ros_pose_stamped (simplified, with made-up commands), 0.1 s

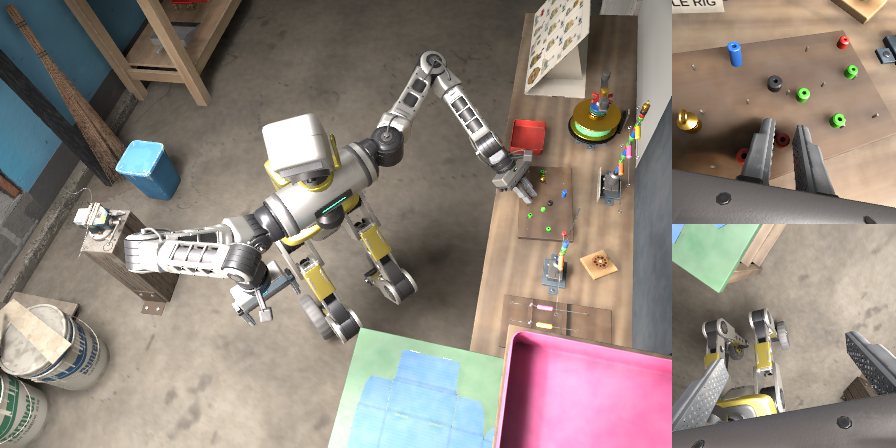R 298 -272 353, 0 0 -100, 0 -100 0, 110. L 318 524 33, 68 20 -71, 28 -96 0, 19. Base. Camera 863 -241 1388, -52 16 -84, 55 82 -19
right_pose: {position: {x: 0.2984, y: -0.2719, z: 0.3534}, orientation: {x: -1.000, y: 0.000, z: 0.000, w: 0.000}}
right_gripper: {position: 0.1100}
left_pose: {position: {x: 0.3179, y: 0.5243, z: 0.0326}, orientation: {x: -0.915, y: -0.132, z: -0.378, w: 0.055}}
left_gripper: {position: 0.0185}
base: {forward: 0.0000, left: 0.0000, turn_left: 0.000}

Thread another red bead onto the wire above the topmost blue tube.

left_pose: {position: {x: 0.3177, y: 0.5242, z: 0.0327}, orientation: {x: -0.915, y: -0.133, z: -0.378, w: 0.055}}
left_gripper: {position: 0.0145}
